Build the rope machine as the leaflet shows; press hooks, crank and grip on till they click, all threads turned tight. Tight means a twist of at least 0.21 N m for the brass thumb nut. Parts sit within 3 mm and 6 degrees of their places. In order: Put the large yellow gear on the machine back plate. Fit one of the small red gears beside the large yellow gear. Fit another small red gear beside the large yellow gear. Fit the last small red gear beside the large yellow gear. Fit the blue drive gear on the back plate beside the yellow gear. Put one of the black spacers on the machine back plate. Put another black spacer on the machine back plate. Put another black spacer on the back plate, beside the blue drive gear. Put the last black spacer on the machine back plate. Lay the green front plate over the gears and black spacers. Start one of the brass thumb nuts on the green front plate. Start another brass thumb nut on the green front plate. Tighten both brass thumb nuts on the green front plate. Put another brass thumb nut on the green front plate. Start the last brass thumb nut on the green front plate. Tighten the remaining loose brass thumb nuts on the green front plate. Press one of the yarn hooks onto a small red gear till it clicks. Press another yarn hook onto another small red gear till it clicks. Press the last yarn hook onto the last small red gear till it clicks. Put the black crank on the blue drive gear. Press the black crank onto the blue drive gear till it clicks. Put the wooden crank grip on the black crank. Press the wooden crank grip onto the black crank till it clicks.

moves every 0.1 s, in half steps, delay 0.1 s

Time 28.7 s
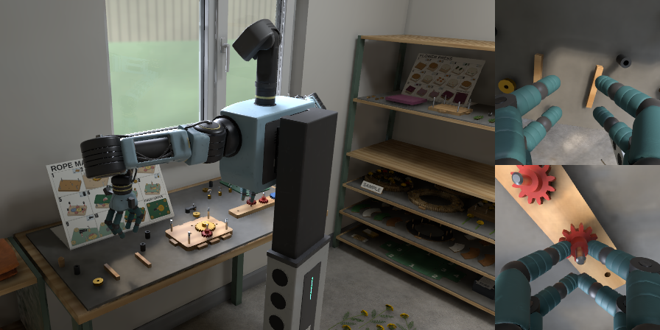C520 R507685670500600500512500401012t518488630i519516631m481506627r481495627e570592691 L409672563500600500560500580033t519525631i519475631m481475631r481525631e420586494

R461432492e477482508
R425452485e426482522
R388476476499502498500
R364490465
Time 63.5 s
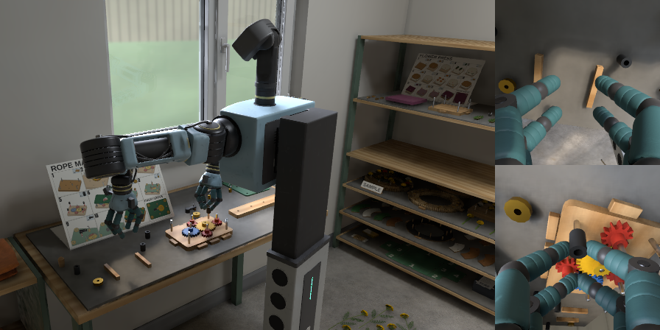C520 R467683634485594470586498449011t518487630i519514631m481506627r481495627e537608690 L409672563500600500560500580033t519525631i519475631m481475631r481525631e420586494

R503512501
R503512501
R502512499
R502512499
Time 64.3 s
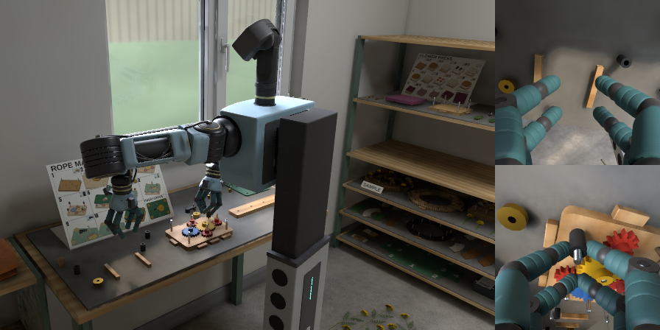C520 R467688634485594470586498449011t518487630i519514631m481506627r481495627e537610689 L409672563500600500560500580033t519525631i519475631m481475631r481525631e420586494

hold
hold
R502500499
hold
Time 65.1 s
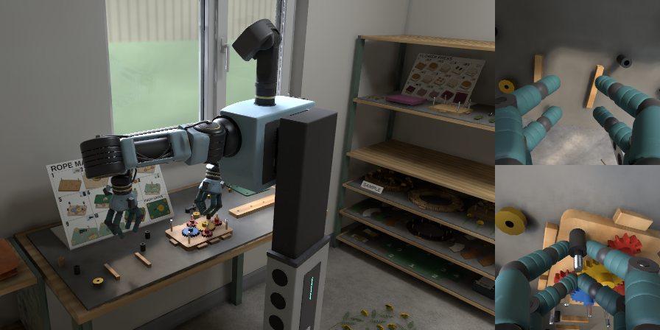C520 R467689634485594470586498449011t518487631i519514631m481506628r481495628e537611689 L408672562500600500560500580031t519524631i519477631m481477631r481524631e420586493

Rt500497499i500503500m500503500r500497500 L440526453
R502498499t500495500i500505500m500505500r500495500 L414538432501502502500
R503488501t500489501i500511500m500513502r500486502 L394546416r500501500
R504476507502500499500i500509500m500514503r500485503 L390550410499504503500
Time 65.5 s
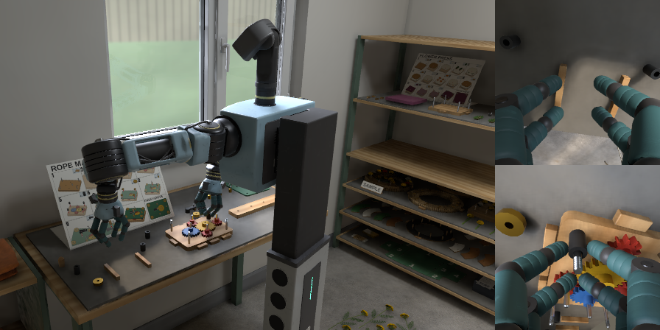C520 R467689634485594470586498449023t518481631i519520631m481512628r481489628e537611689 L395678553501600501561499580030t519523631i519477631m481477631r481524631e422588490

R513458527508500494500t500494500i500505500m500512502r500487502 L403548422
R522442552514500493500m500508501r500492501e519456518 L425546441
R535430582524500489500m500505501r500496501e530444521 L455536465
R545428605529500486500e539440520 L482524483
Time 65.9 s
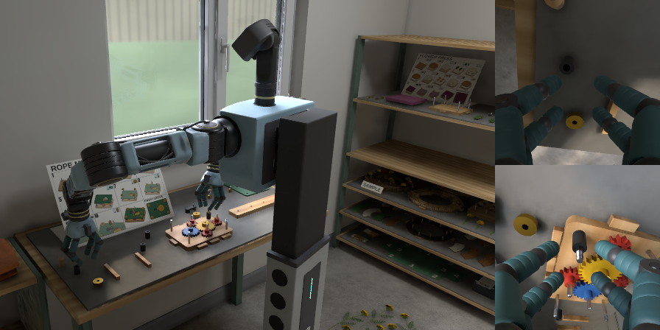C520 R471680642488597478586499448034t518475631i519525631m481524630r481476631e540604692 L380687541500600500562500579030t519523631i519477631m481477631r481524631e421590492

R549438614532500484500 L497512495
R547452608531500482500r500499500
R537478586526500485500
R526500562519500490500 L503498501500500500500
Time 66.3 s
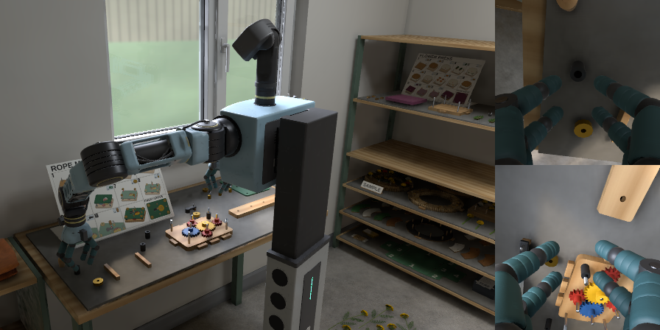C520 R479671661497600495585500448034t518475631i519525631m481525631r481475631e548597694 L379689540500600500562500579030t519523631i519477631m481477631r481524631e421590493

R515510533
hold
hold
R503500501
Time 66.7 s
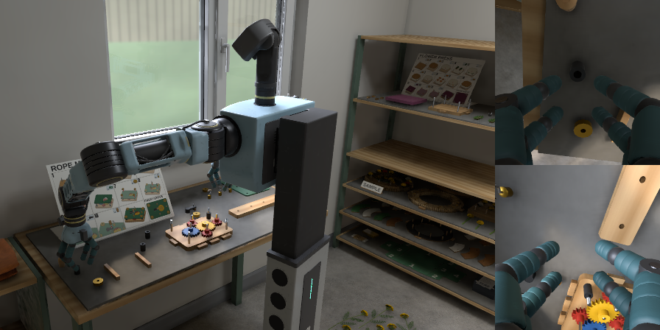C520 R480673665500600500585500448034t518475631i519525631m481525631r481475631e549597694 L379689541500600500562500579030t519523631i519477631m481477631r481524631e421590493

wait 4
R503500501
hold
hold
L500508500
L498516501
L498524501
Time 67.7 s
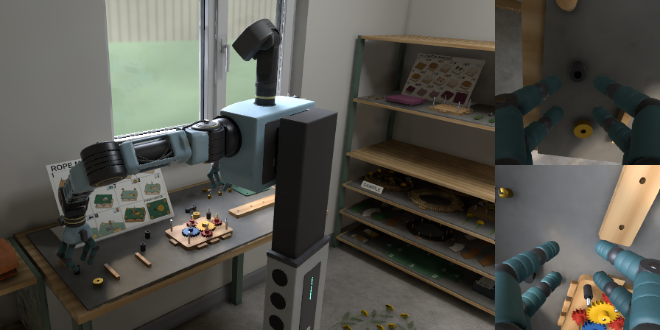C520 R481673665500600500585500448034t518475631i519525631m481525631r481475631e549597694 L379690541500600500562500579030t519523631i519477631m481477631r481524631e420590493

L500526500
L502522499
L503516501
hold
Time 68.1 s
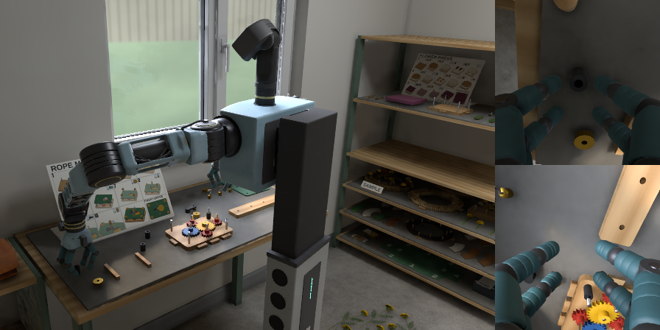C520 R480673665500600500585500448034t518475631i519525631m481525631r481475631e549597694 L379694541500600500562500579030t519523631i519477631m481477631r481524631e419592496

hold
hold
Lt500494500i500506500m500506500r500495500
L502500499t500488500i500512500m500512500r500489500
Lt500488500r500489500
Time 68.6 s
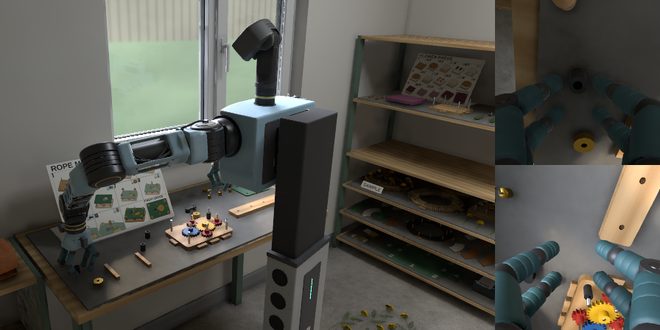C520 R481673665500600500585500448034t518475631i519525631m481525631r481475631e549597694 L379695541500600500562500579021t519518631i519481631m481481631r481520631e419592496

L502498499t500497499i500504499m500504499r500496499
L503496501t500493497i500512495m500511496r500490496
L503494501t500487494i500521490m500518491r500482492
Lt500484492i500525487m500522488r500478489
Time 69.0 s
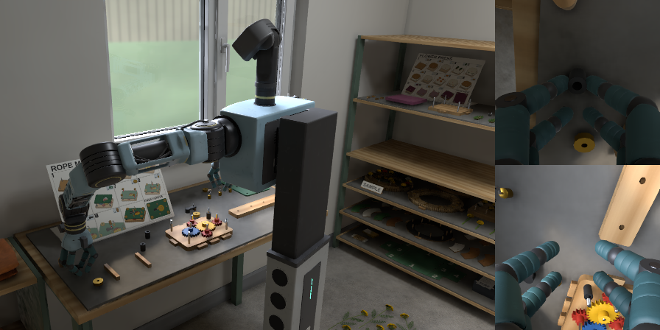C520 R481673665500600500585500448034t518475631i519525631m481525631r481475631e549597694 L379695541500600500562500579012t519514631i519486631m481494628r481508628e419592496

L503492501i500524488m500515491r500484492
L506480501t500484493i500525488m500515492r500485492
L512464507i500525487
L536438522
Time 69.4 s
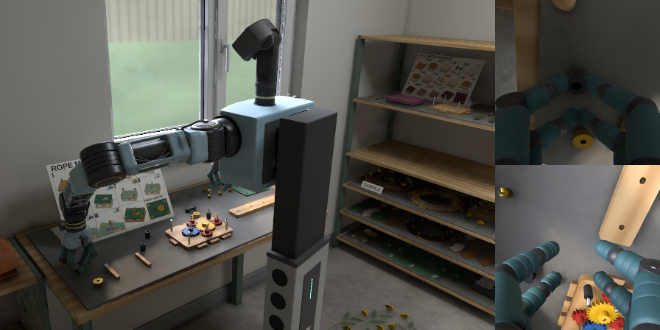C520 R480673665500600500585500448034t518475631i519525631m481525631r481475631e549597694 L379692541500600500562500579011t519513630i519486631m481495627r481506627e420591494

L562418540
L592410559
L613420574
L626446582
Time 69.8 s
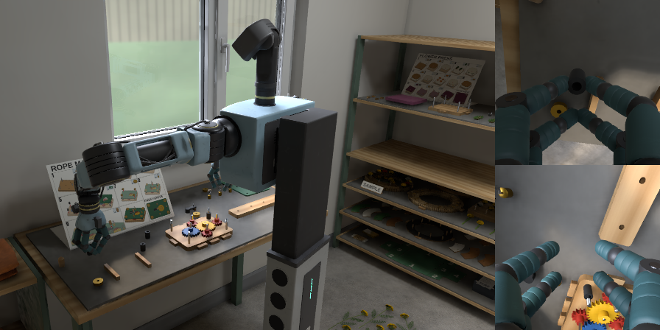C520 R481673665500600500585500448034t518475631i519525631m481525631r481475631e549597694 L393677550499600500562500579011t519513630i519486631m481495627r481506627e424588488

L630474584
L630492584
L631500586
L633504585e449506586
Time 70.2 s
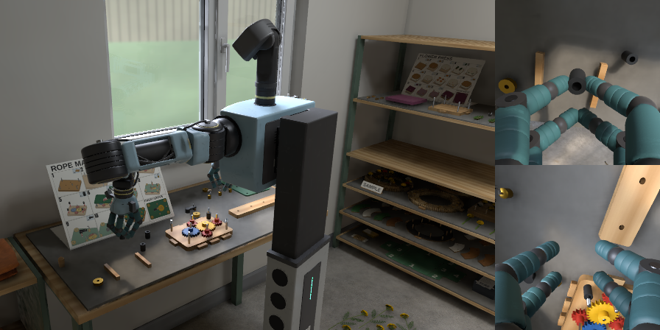C520 R481673666500600500585500448034t518475631i519525631m481525631r481475631e549597694 L415674565499600500562501579011t519513630i519486631m481495627r481506627e419589495

L633504585e447506605
L632504583e452512623
L632504583e459520635
L633504585e471528649
